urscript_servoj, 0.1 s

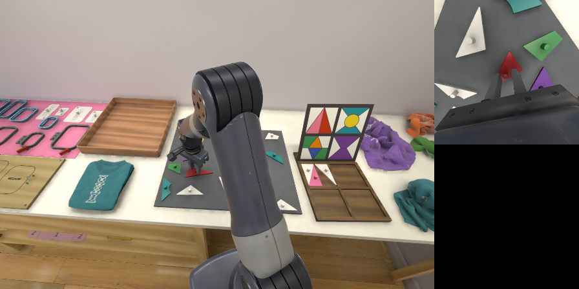R joints -10 42 90 0 47 62, 505 82 38, 1 0 -100, 79 62 1, 25. Torso joints 464. Base. Camera 18 131 690, 66 -19 -73, -28 -96 0
servoj([-0.1820, 0.7322, 1.5763, -0.0028, 0.8230, 1.0872])
rq_move(197)
set_torso([0.464])
set_base([0.000, 0.000, 0.0000])

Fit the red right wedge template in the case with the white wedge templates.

servoj([-0.1808, 0.7547, 1.5791, -0.0029, 0.7965, 1.0860])
set_base([0.000, 0.000, -0.0001])
